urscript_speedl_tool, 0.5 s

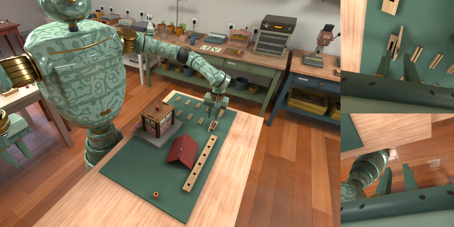R -416 433 319, -1 100 1, -50 0 -86, 24. L 224 625 730, 0 100 1, -91 0 41, 26. Base. Camera 710, 0 64 77, 100 -1 0

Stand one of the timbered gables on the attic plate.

speedl(in_tool([0.000, 0.000, 0.000, 0.00, 0.00, 0.00]), a=5) # right
rq_move(200) # right
speedl(in_tool([0.003, 0.000, 0.051, 0.00, 0.00, 0.00]), a=5) # left
rq_move(195) # left
set_base([0.000, 0.000, 0.000])
